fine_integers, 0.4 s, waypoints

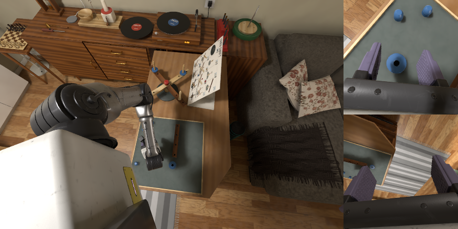R 545 -252 513, 0 0 -100, 0 -100 0, 94. L 124 254 81, 2 73 -68, 100 -2 0, 61. Base. Head 66 68. Camera 183 52 908, 16 35 -92, 91 -41 0
54542,-25158,51328,31410,-1,8,9400,12442,25406,8059,-17549,-17201,-7673,6092,0,0,0,11505,11809

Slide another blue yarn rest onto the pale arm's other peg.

54559,-25135,51337,31412,4,15,9400,12423,25441,3039,-17558,-17210,-7640,6092,0,3,-3,11486,11810
